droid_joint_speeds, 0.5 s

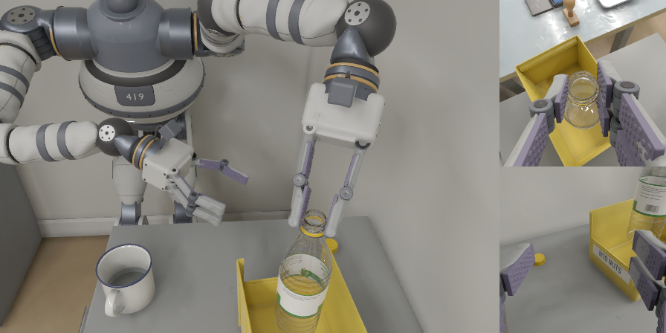R joints 90 10 101 97 -156 -30 -135, 479 216 162, 46 86 -22, 88 -47 0, 88. L joints 140 -6 -69 52 98 -78 109, 662 307 282, 62 -30 -73, -44 -90 0, 26. Torso joints 380. Camera 973 196 590, -80 8 -60, 8 100 3

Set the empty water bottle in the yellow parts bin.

[0.00, 0.00, 0.00, 0.00, 0.00, 0.00, 0.00, 0.26, -0.16, -0.02, 0.15, 0.10, 0.08, 0.21, -0.16, 0.79, 0.000]
